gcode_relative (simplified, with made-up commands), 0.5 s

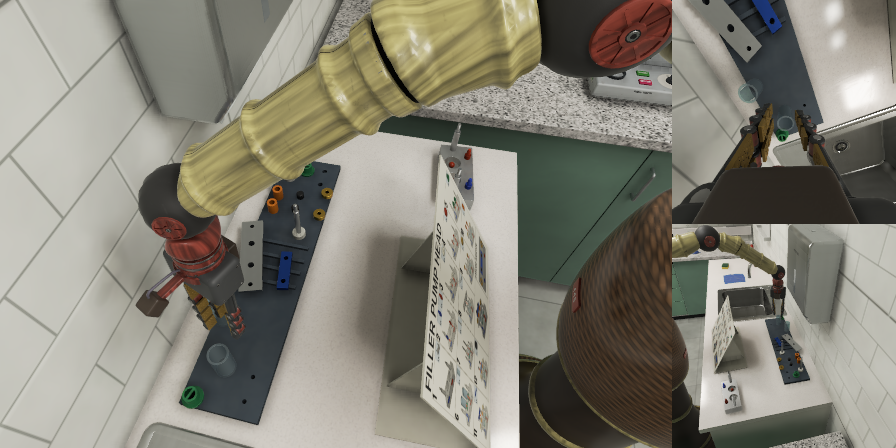R 747 270 136, 1 6 -100, -97 26 1, 35. Base. Camera 480 479 779, 21 -56 -81, -94 -33 -1

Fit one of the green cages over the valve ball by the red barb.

G91 G1 X27.6 Y84.6 Z-40.3 A-0.1 B0.2 C-3.7 S35.4
